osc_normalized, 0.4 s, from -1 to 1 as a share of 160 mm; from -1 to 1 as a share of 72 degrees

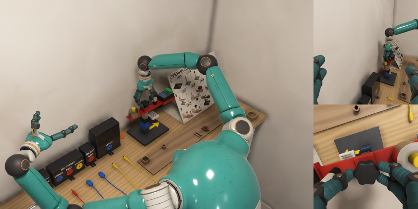R 555 -194 226, -1 0 -100, 23 97 0, 36, tips 0 -27 146, 12 26 147, -12 25 147. L 467 343 469, 50 -87 -7, -87 -49 -11, 126, tips 0 75 145, 12 -74 147, -12 -74 147. Base. Camera -445 738 1297, 55 -56 -62, -70 -71 2

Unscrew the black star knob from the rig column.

[0.000, 0.000, -0.004, 0.000, -0.001, 0.117, 0.72, 0.000, 0.049, -0.016, 0.000, -0.035, -0.011, 0.000, -0.040, -0.016, 0.000, 0.000, 0.000, 0.000, 0.000, 0.000, -1.00, 0.000, 0.000, 0.000, 0.000, 0.000, 0.000, 0.000, 0.000, 0.000, 0.000, 0.000, 0.000]
